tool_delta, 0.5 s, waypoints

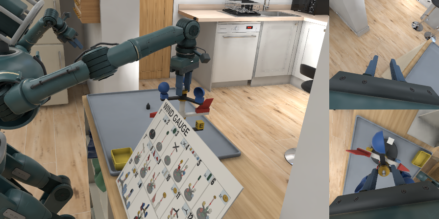R 80 395 1037, -1 100 0, -58 0 -82, 39. L -424 402 1625, 40 74 54, 80 0 -60, 35. Base. Camera 1450, 2 41 91, 100 -4 0

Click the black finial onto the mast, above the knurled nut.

R469493487500507486490 B500500500
